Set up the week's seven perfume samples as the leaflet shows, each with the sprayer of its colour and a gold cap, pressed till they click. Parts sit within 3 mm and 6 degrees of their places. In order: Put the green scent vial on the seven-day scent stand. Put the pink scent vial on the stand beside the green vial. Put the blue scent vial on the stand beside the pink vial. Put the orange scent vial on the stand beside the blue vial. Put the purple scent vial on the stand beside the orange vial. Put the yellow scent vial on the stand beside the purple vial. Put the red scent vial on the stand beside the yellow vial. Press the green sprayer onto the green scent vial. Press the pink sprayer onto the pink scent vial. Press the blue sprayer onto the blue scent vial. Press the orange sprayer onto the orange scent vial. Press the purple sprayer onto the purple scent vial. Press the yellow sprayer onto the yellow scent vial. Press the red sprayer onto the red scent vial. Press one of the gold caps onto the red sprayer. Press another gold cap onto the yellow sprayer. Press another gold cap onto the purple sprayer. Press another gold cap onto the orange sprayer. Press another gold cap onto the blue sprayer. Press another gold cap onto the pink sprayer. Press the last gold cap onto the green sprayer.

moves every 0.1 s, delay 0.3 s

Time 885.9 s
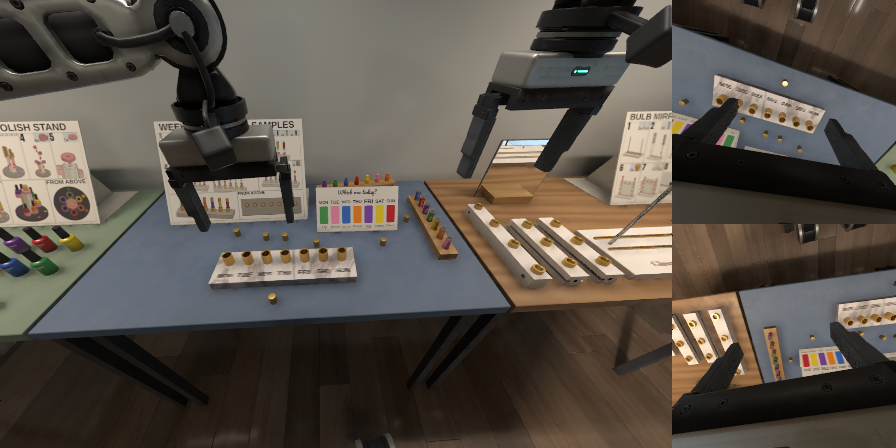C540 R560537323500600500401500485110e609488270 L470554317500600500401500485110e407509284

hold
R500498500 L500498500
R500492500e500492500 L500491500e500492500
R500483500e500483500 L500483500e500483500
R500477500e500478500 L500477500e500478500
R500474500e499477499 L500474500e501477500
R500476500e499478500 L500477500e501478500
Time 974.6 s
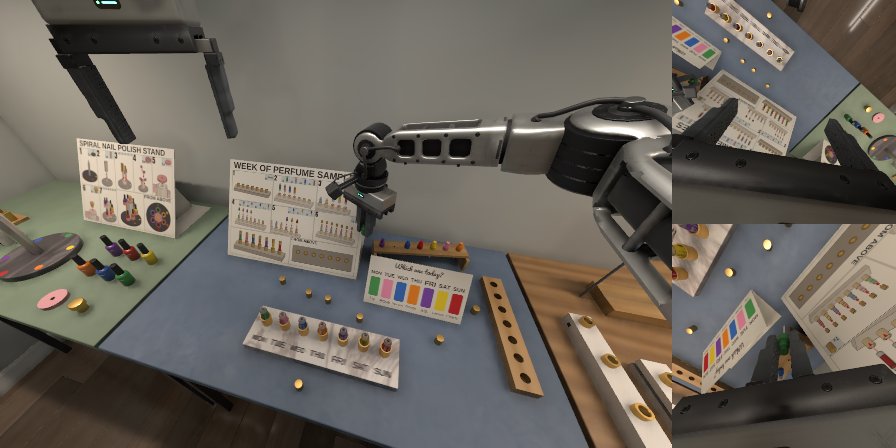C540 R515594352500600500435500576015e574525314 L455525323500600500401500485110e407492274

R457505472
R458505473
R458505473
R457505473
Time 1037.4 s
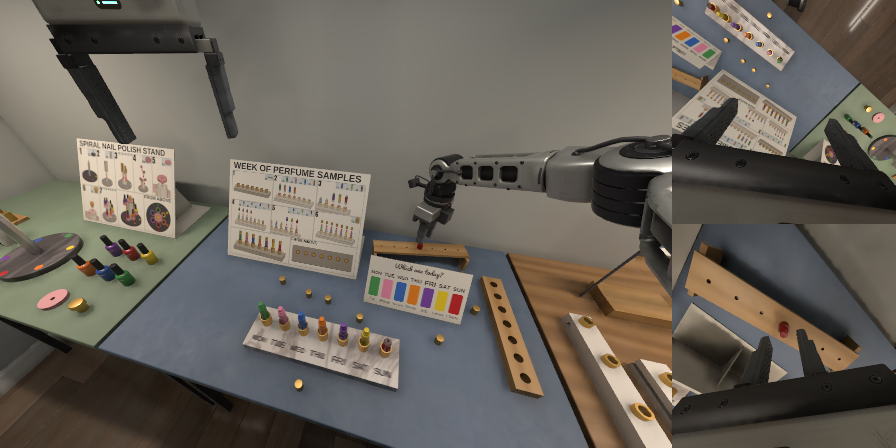C540 R566614370500600500575500566032e591532308 L455525323500600500401500485110e407492274

hold
R500510500
R500519500
R500520500
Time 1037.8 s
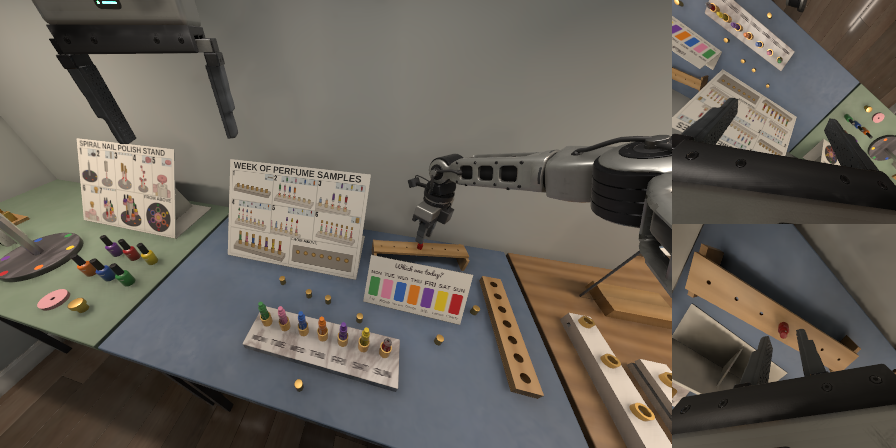C540 R566614370500600500575500566032e591532308 L455525323500600500401500485110e407492274

R500515500
R501510500
R500505500
hold
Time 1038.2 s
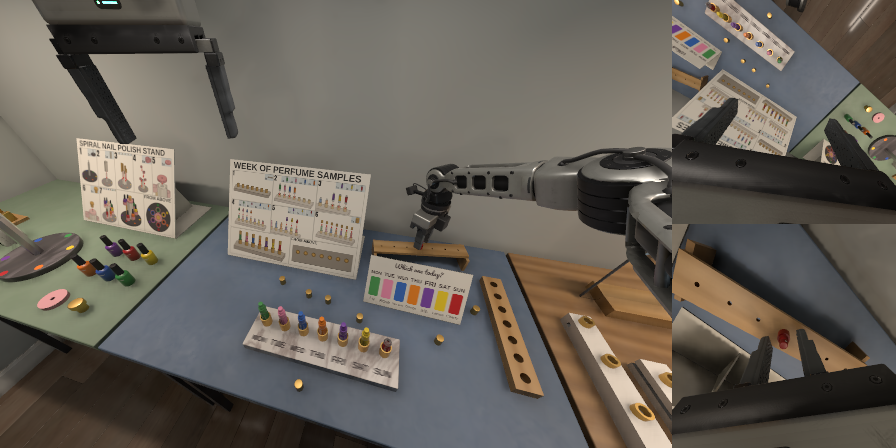C540 R566622370500600500575500566032e589537309 L455525323500600500401500485110e407492274

R500501500
hold
R500500500
R500499500500500500468
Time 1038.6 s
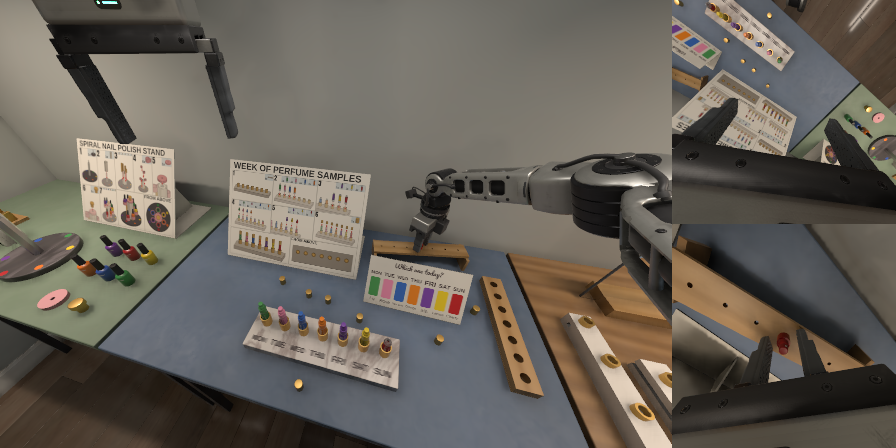C540 R566623370500600500575500566032e589538309 L455525323500600500401500485110e407492274

hold
R500500500
hold
R500499500
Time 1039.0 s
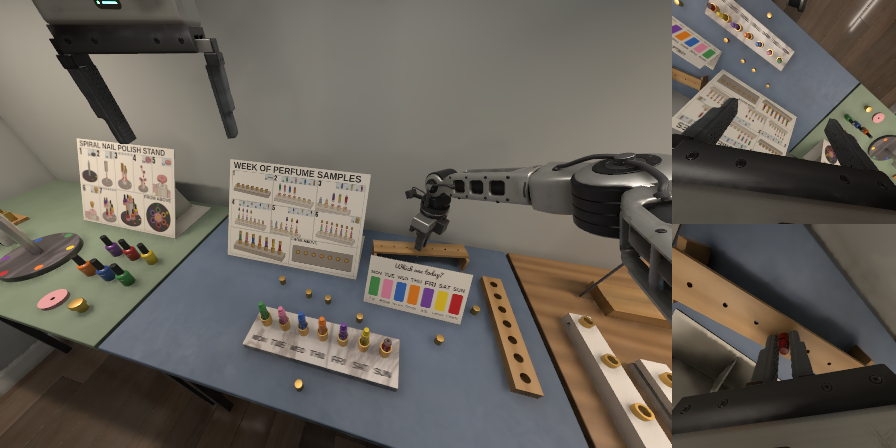C540 R566623370500600500575500566015e589537309 L455525323500600500401500485110e407492274

R500490500
R500480500
R500473500
R500469499
R496469493e509479494
R492470486e511477492
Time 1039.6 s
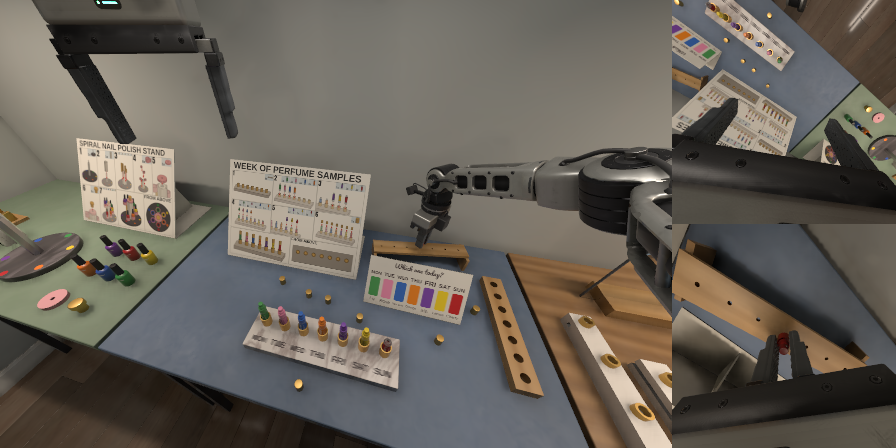C540 R566617370500600500575500566015e591533308 L455525323500600500401500485110e407492274

R487471475
R482473467
R480475463
R479476461
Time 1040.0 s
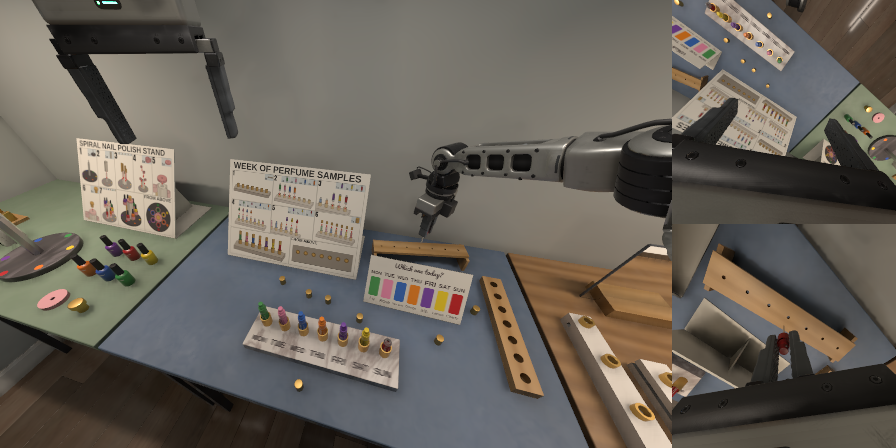C540 R564604366500600501575500566015e597524304 L455525323500600500401500485110e407492274

R478482459
R477488458
R476495457
R476501456e501493497
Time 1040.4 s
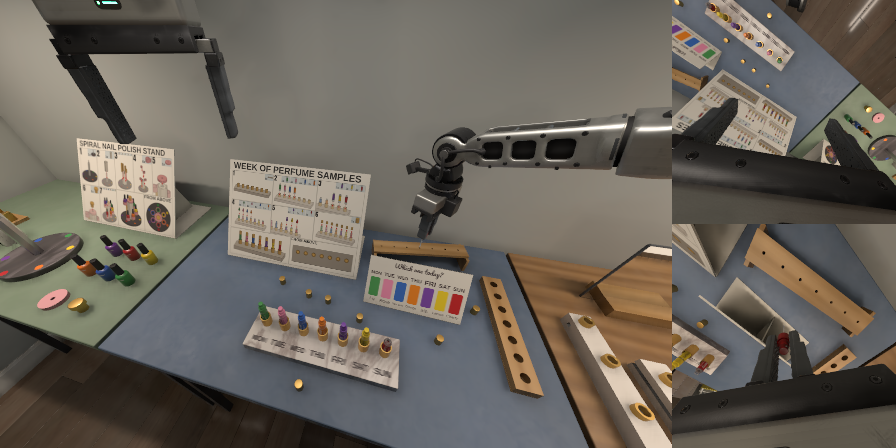C540 R555593349500600501575499566015e603517298 L455525323500600500401500485110e407492274

R477506456
R477509456
R478512456
R478513457
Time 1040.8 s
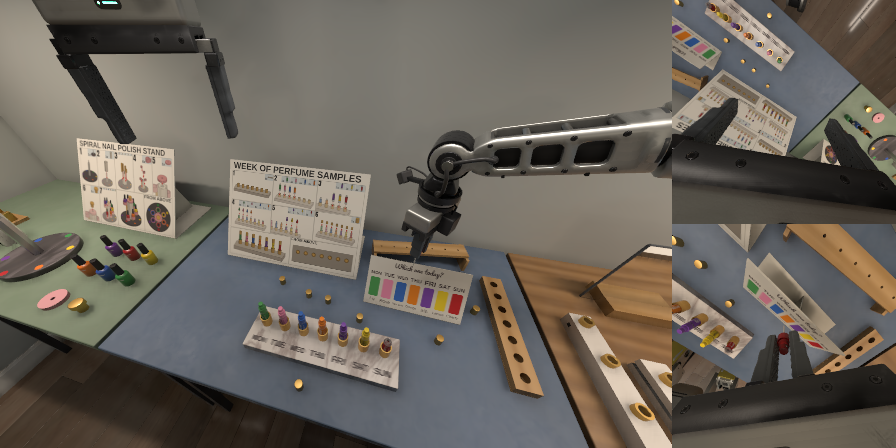C540 R544591330500600501575499566015e604515296 L455525323500600500401500485110e407492274

R479512459
R481510463e482498512
R486511472
R491511482
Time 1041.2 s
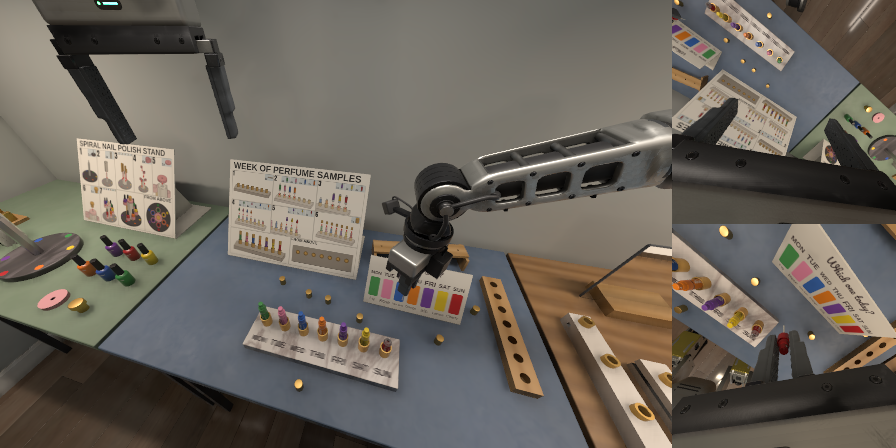C540 R534597311500600500575500566015e600515300 L455525323500600500401500485110e407492274

R495509491
R498505497
R500502500
hold
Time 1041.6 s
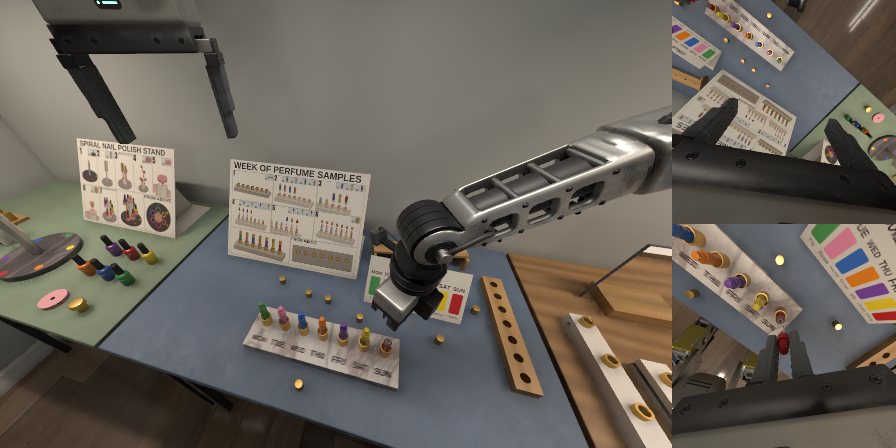C540 R529601300500600500575500566015e594516304 L455525323500600500401500485110e407492274

hold
hold
R500505500
R499511500
R499516500
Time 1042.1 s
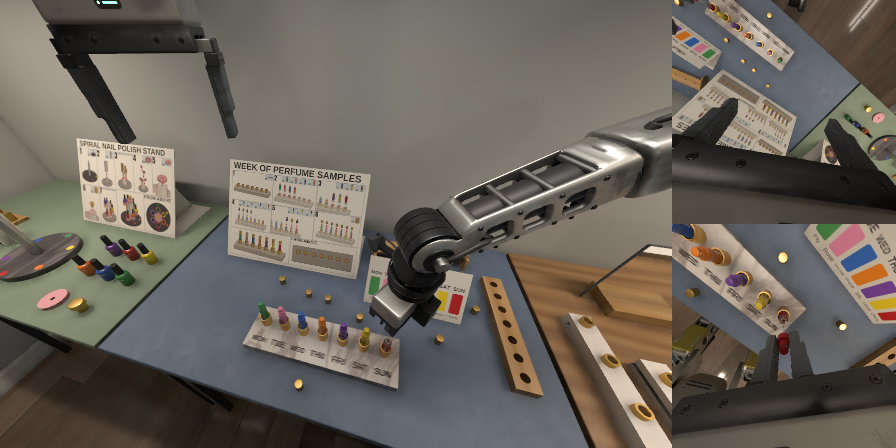C540 R529602300500600500575500566015e594516304 L455525323500600500401500485110e407492274

R500519500
R500521500
R500521500
R500517500e501518502
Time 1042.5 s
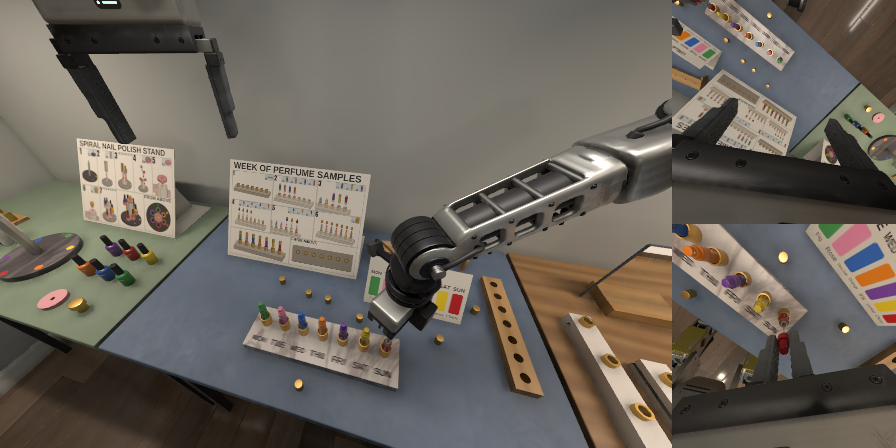C540 R528607300500600500575500566015e592520306 L455525323500600500401500485110e407492274

R500512500e501515501
R501507500e501508500
hold
hold
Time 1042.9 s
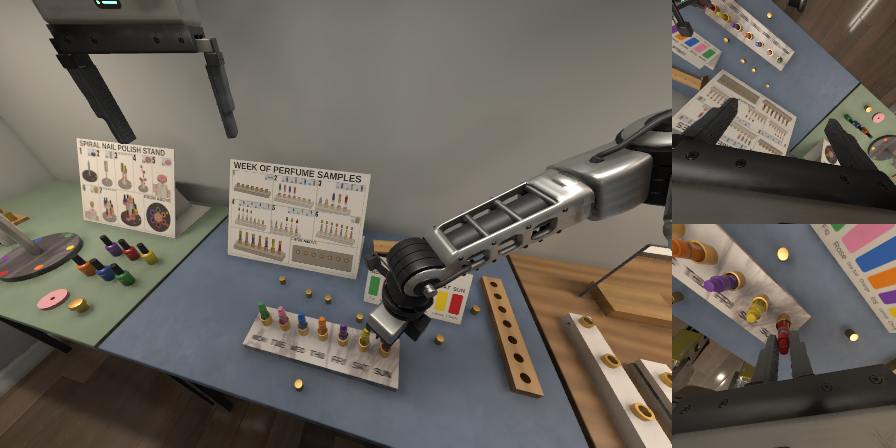C540 R528615300500600500575500566015e592527307 L455525323500600500401500485110e407492274

hold
R500503500
R500506500
R500507500
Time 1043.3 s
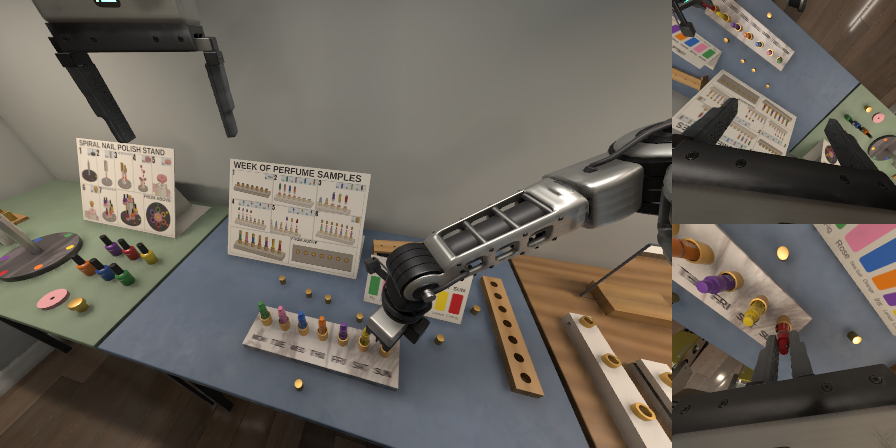C540 R529616300500600500575500566015e592527307 L455525323500600500401500485110e407492274

R500508500
R501509500
R501507500
R501500500
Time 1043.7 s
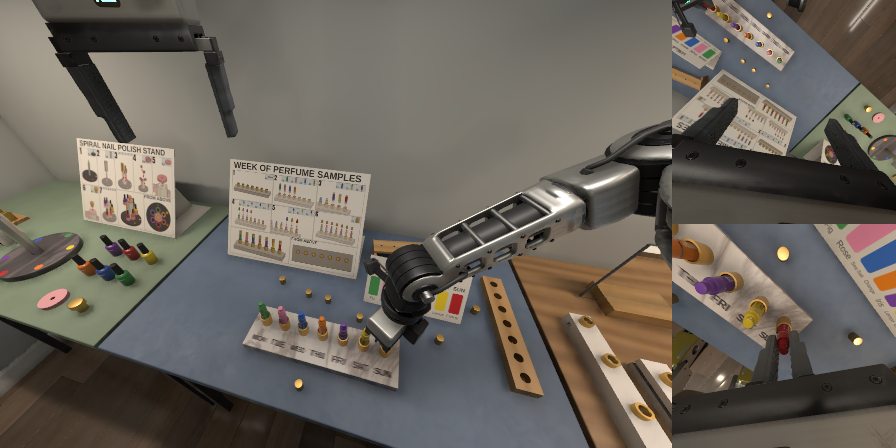C540 R528618300500600500575500566015e591528308 L455525323500600500401500485110e407492274

R501494500
R501493499
hold
R500499500
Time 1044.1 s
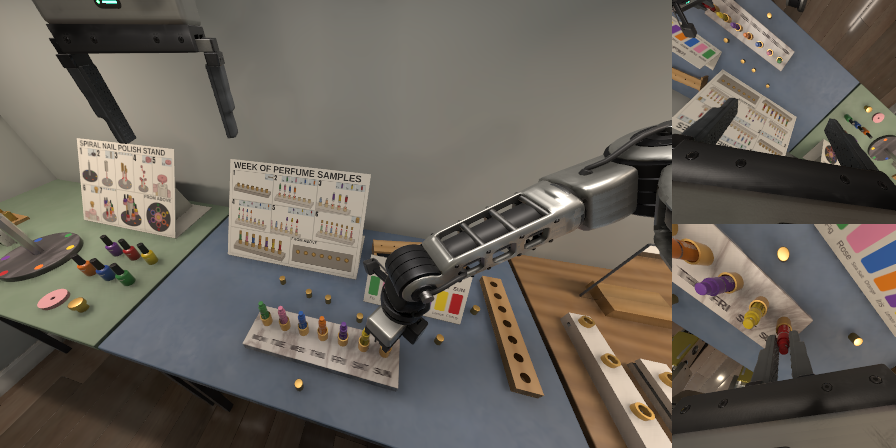C540 R528617300500600500575500566015e592528307 L455525323500600500401500485110e407492274

hold
R500501500
R500504500
R500508500
R500506500
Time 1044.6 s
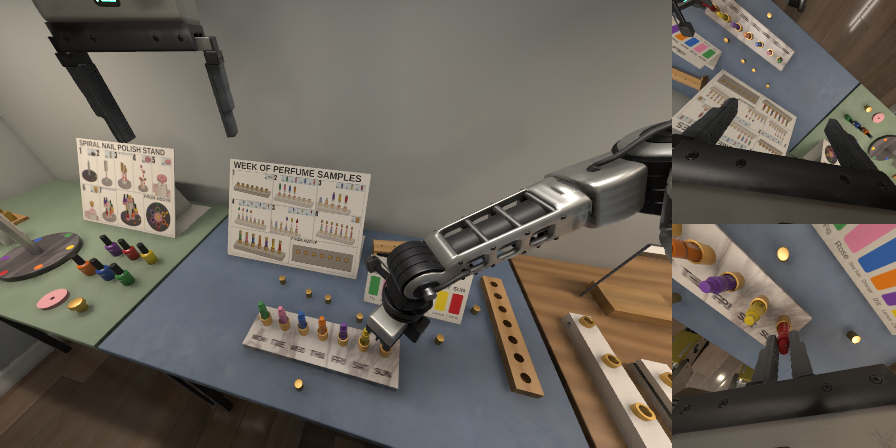C540 R528616300500600500575500566015e592527307 L455525323500600500401500485110e407492274

hold
hold
R501502500500500500517
hold
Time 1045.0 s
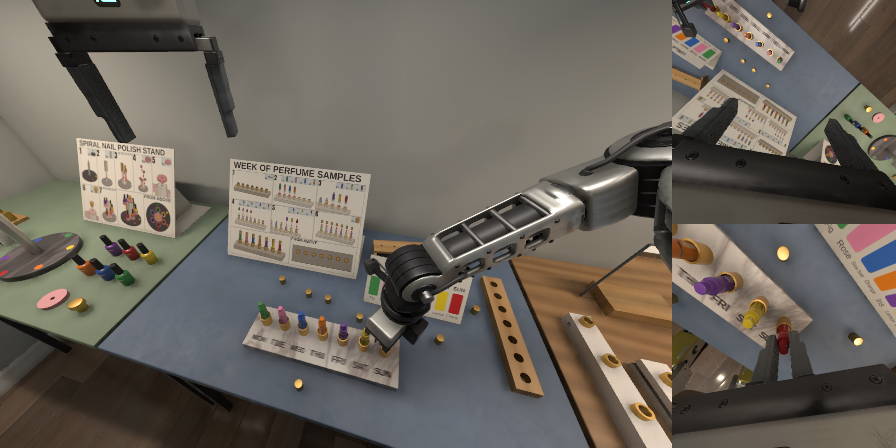C540 R528618300500600500575500566015e592528308 L455525323500600500401500485110e407492274

hold
hold
R500494500
R500485500
R502476501
